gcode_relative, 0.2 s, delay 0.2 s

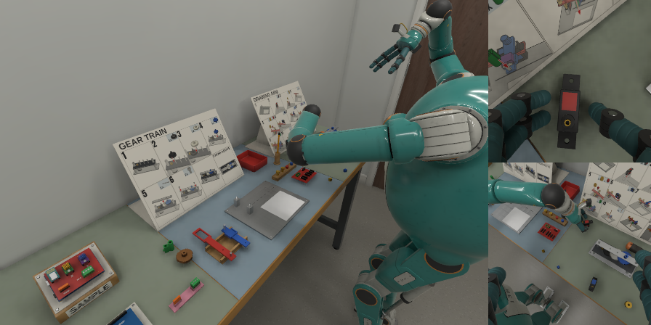R 286 -199 407, 45 44 -78, 61 -79 -9, 126, tips 0 -75 146, 12 74 147, -12 74 147. L 536 -50 36, 34 -24 -91, -67 -74 -6, 38, tips 0 28 146, 12 -27 147, -12 -27 147. Base. Camera 31 897 589, 57 -64 -51, -76 -65 -2

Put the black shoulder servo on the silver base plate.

T2 G91 G1 X0.0 Y0.0 Z0.0 A0.0 B0.0 C0.0 S31.7
T2 M100 (thumb) 0.0 -5.3 -0.4
T2 M100 (index) 0.0 5.3 -0.1
T2 M100 (middle) 0.0 5.3 -0.1
